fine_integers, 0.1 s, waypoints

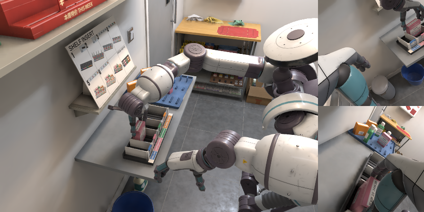R 755 154 124, 1 1 -100, 4 -100 -1, 95, tips 21 0 153, 30 115 155, 5 115 154. L 439 506 262, 0 0 -100, -100 0 0, 119, tips 22 14 152, 30 -130 154, 6 -130 154. Base. Camera 342 1014 972, 26 -75 -61, -95 -33 0
75475,15366,12384,-31338,-654,-144,9535,2084,-37,15308,2958,11527,15470,536,11548,15445,43879,50569,26190,22209,-22198,-2,11900,2152,1370,15189,2990,-12968,15357,579,-13018,15447,0,0,0

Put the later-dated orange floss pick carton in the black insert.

75389,14798,15206,-31358,-591,-96,9413,2180,106,15309,2950,11608,15464,544,11615,15442,43852,50568,26131,22211,-22200,0,11900,2152,1370,15189,2990,-12968,15357,579,-13018,15447,25,-43,-2
